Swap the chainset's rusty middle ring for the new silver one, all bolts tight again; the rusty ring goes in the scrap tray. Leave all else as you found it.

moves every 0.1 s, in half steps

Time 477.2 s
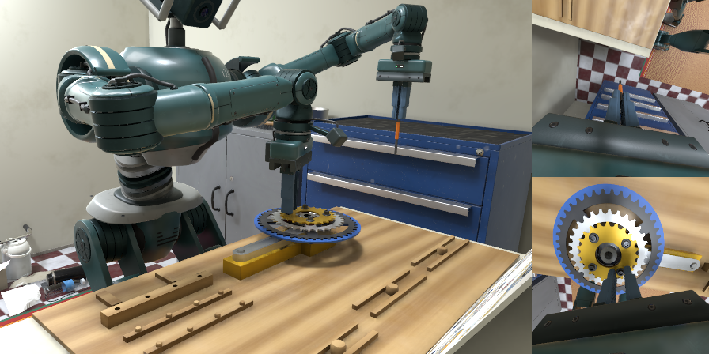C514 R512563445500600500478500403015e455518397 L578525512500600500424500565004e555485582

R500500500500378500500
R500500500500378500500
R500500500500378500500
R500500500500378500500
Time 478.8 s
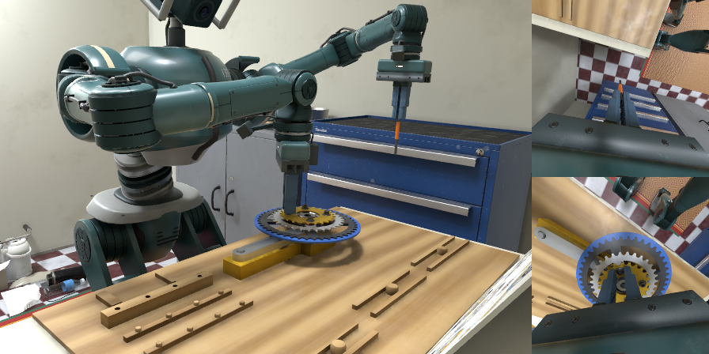C514 R512563445500600500483500599015e455517397 L578525512500600500424500565004e555484582

R500498500500426500500
hold
R500500500500496500500
hold
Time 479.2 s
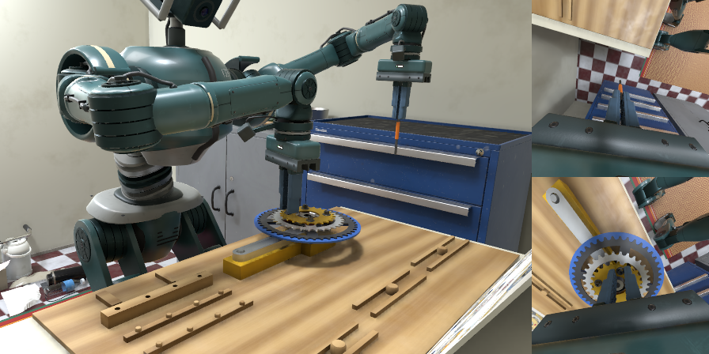C514 R512563445500600500452500588015e455517397 L578525512500600500424500565004e555484582

R500500500500508500493
R500500500500550500500
R500500500500596500500
R500500500500620500500
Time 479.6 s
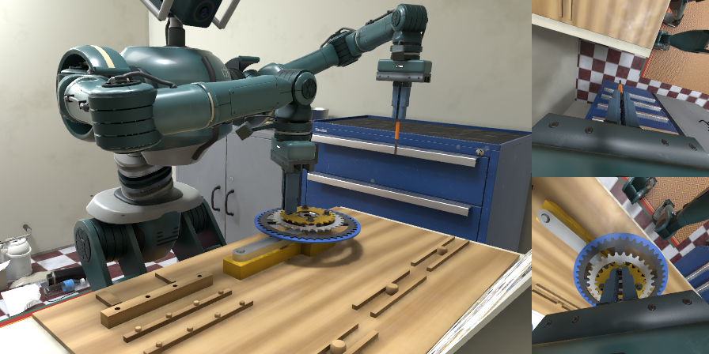C514 R512563445500600500485500599008e455517397 L578525512500600500424500565004e555484582

R500500500500622500497
R500500500500624500500
R500500500500624500500
R500500500500624500500
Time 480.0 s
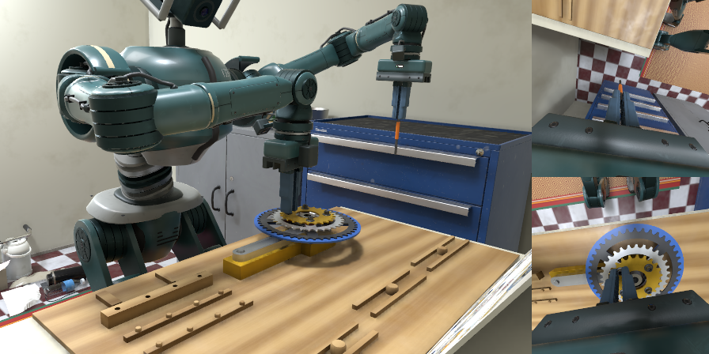C514 R512563445500600500567500574008e455518397 L578525512500600500424500565004e555484582

R500500500500624500500
R500500502500622498500
R500500502500622498500
R502500502500624500500
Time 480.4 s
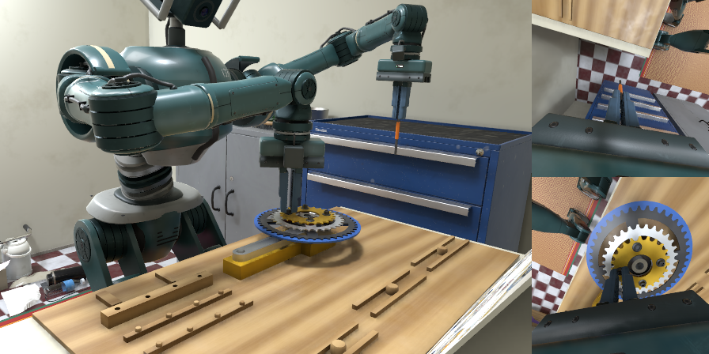C514 R512563445500600500600500494008e455518397 L578525512500600500424500565004e555484582

R502500502502624500500
R502500502500624498500
R502500500500624498500
R502500500500624498500
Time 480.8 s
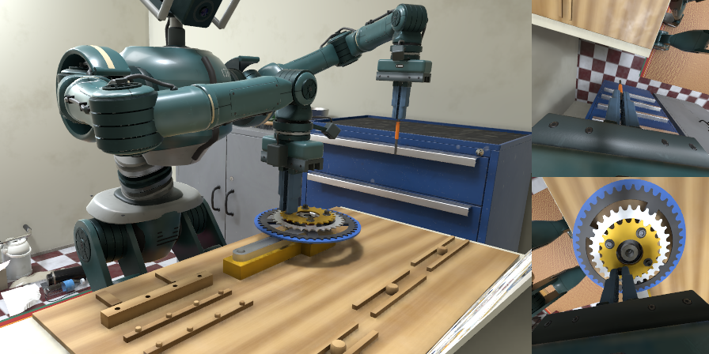C514 R512563445500600500558500418008e455518397 L578525512500600500424500565004e555484582

R502500500500624498500
R502500500500624498500
R502500500500624500500
R502502500500624500500
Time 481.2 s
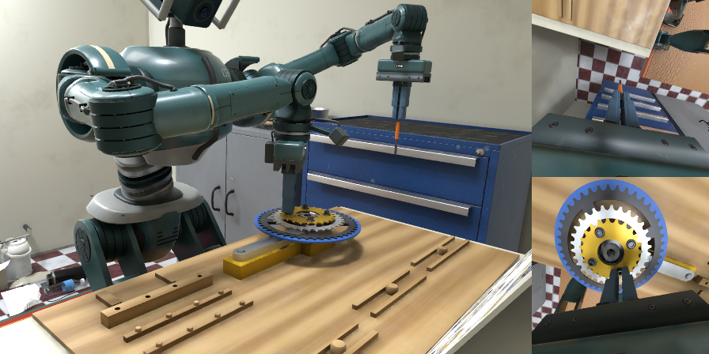C514 R512563445499600500473500404008e455519397 L578525512500600500424500565004e555484582

R502502498500624498500
R502502498500624498500e496496498
R502502498500624500500
R502502498500624500500
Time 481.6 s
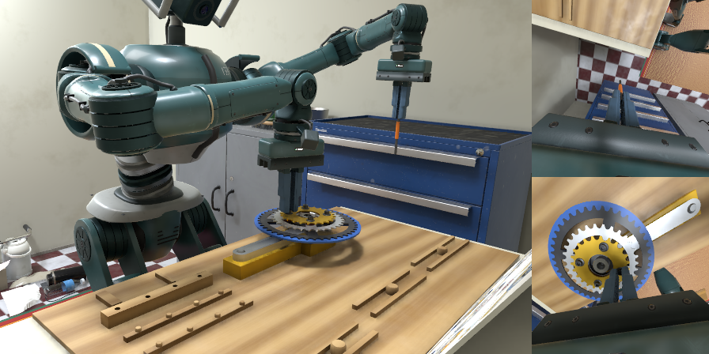C514 R512563445500600501408500461008e455518397 L578525512500600500424500565004e555484583

R500502498498624500500
R500502498498624500500
R500502498500616500500
R500502498500574500500
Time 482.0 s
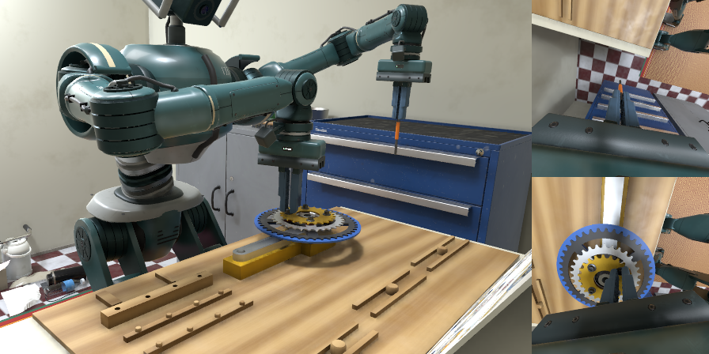C514 R512564445500600500411500546008e455519398 L578525512500600500424500565004e555484583

hold
R500502498500504500500
hold
R500500498500498500507
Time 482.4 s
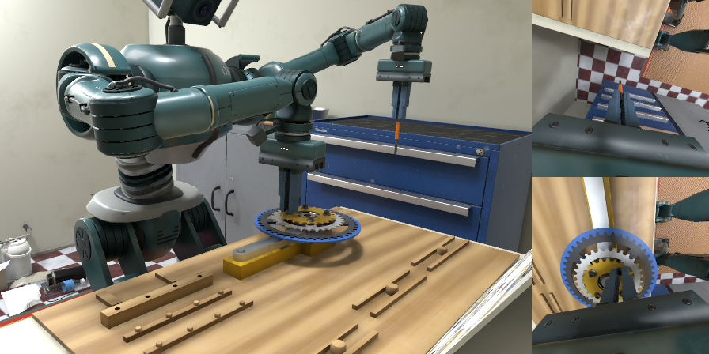C514 R512564445500600500418500557008e455519397 L578525512500600500424500565004e555484583

R500500498498494500500
R500502498498482500500
R500500500500442500500
R500500500500402500500
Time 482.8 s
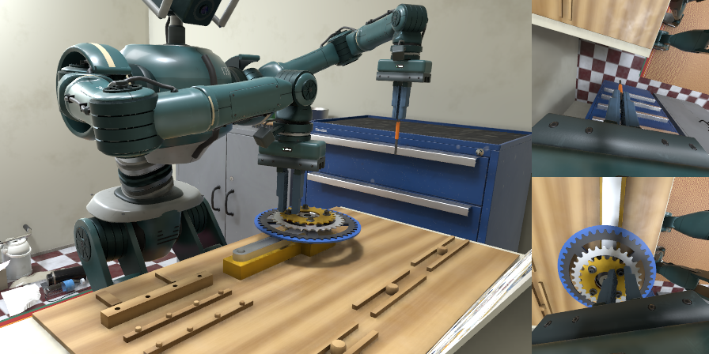C514 R512564445500600500405500531015e455519398 L578525512500600500424500565004e555484583

R500500500500382500500
R500500502500378500500
R500500500500378500500
R500500500500378500500
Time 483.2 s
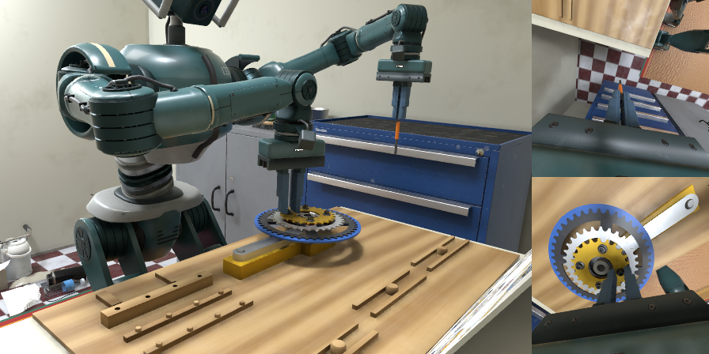C514 R512564445500600500415500447015e455519397 L578525512500600500424500565004e555484583

R500500500500378500500
R500500500500376500500
R500500500500376500500
R500500500500376500500
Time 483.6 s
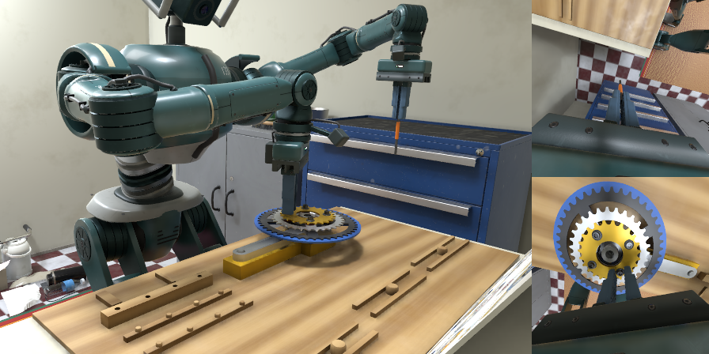C514 R512564445500600500488500401015e455518397 L578525512500600500424500565004e555484583

R500500500500378500500
R500500500500378500500
R500500500500378500500
R500500500500378500500
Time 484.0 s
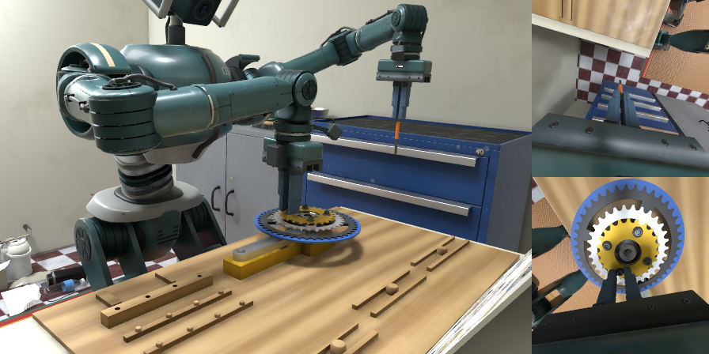C514 R512564445500600500569500428015e455518397 L578525512500600500424500565004e555484583

R500500500500378500500
R500500500500376500500
R500500500500378500500
R500500500500378500500
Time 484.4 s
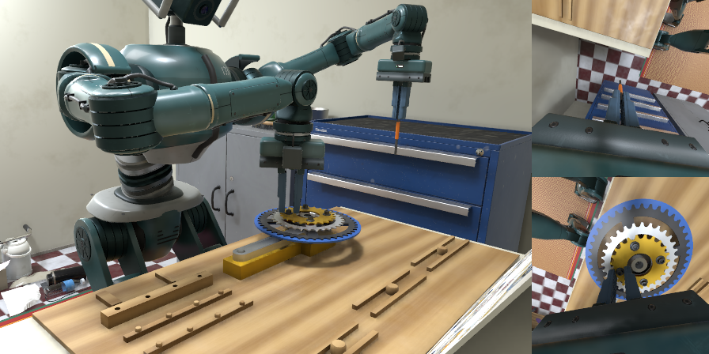C514 R512564445500600500600500508015e455518397 L578525512500600500424500565004e555484583

R500500500500378500500
R500500500500376500500
R500500500500378500500
R500500500500378500500
